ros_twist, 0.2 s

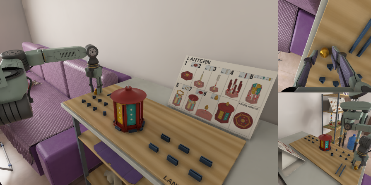R 697 226 40, -1 0 -100, 35 -94 0, 43. Base. Camera 147 -607 480, 69 59 -43, 65 -76 0

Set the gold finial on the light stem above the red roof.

twist: {linear: {x: 0.003, y: -0.001, z: -0.026}, angular: {x: 0.00, y: 0.00, z: 0.00}}
gripper: {position: 0.003}
cmd_vel: {linear: {x: 0.000, y: 0.000}, angular: {z: 0.00}}
